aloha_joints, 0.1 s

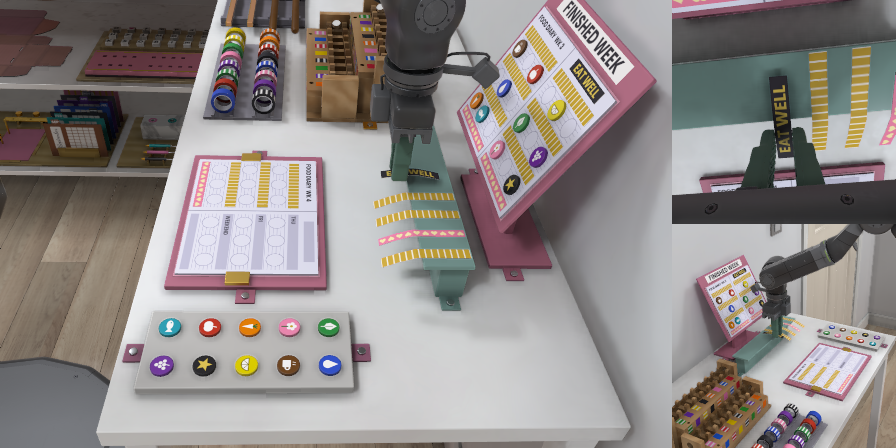R joints -6 59 58 0 63 15, 706 0 93, 0 0 -100, -16 -99 0, 15. Torso joints 479. Camera 482 -629 564, 17 73 -66, 98 -18 5
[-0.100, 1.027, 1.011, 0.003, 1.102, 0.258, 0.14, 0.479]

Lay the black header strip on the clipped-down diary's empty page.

[-0.099, 1.001, 1.026, 0.003, 1.114, 0.354, 0.09, 0.479]
